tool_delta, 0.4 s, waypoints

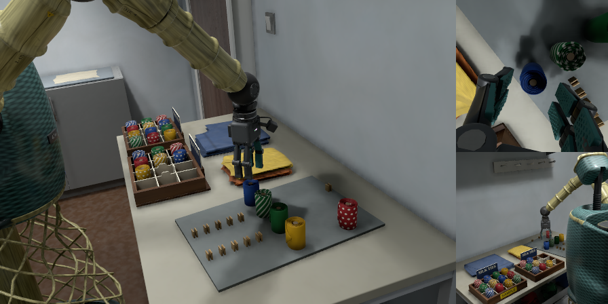R 12 506 1011, 0 100 0, -46 0 -89, 62. Base. Camera 630, -4 41 91, 100 9 0

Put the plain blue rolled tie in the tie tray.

R502501540500501501500 B500500500
